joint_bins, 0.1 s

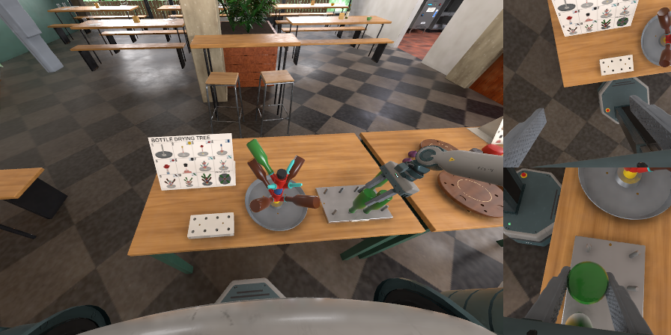R joints 91 80 -123 93 -63 56 -93, 460 -521 181, 0 41 -91, 100 0 0, 52. L joints -9 138 32 102 140 -94 32, 448 356 723, 0 0 -100, 0 -100 0, 128. Torso joints 878. Base. Camera 132 -7 819, 64 -4 -77, -7 -100 0

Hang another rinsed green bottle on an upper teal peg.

133 129 132 130 127 136 136 75 128 128 128 128 128 128 128 255 128 128 128 128
